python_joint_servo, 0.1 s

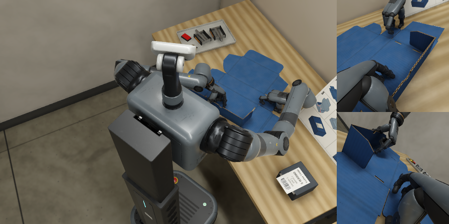R joints 37 23 -20 55 81 -79 -86, 596 -150 808, 0 19 -98, -2 98 19, 31, tips 17 13 109, 27 78 109, 6 44 75, -13 40 67. L joints 20 46 -55 117 42 -63 46, 417 54 831, -41 -16 -90, -86 40 32, 75, tips 16 21 117, 28 -96 126, 6 -44 75, -13 -40 66. Torso joints 726. Base. Camera -396 -409 2219, 39 38 -84, 65 -76 -5
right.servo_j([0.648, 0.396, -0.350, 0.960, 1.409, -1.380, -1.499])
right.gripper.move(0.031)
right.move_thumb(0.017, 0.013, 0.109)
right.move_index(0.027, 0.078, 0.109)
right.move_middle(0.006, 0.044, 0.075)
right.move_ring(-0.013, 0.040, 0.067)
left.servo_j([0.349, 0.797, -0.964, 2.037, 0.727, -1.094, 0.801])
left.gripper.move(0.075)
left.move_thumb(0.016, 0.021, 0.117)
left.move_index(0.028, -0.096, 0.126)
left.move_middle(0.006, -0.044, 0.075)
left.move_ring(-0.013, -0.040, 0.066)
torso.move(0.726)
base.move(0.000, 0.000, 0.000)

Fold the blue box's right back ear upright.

right.servo_j([0.655, 0.395, -0.350, 0.974, 1.411, -1.388, -1.480])
right.gripper.move(0.029)
right.move_thumb(0.017, 0.016, 0.107)
right.move_index(0.026, 0.078, 0.109)
left.servo_j([0.350, 0.785, -0.979, 2.001, 0.743, -1.092, 0.787])
left.gripper.move(0.060)
left.move_thumb(0.015, 0.017, 0.119)
left.move_index(0.028, -0.094, 0.127)
torso.move(0.725)
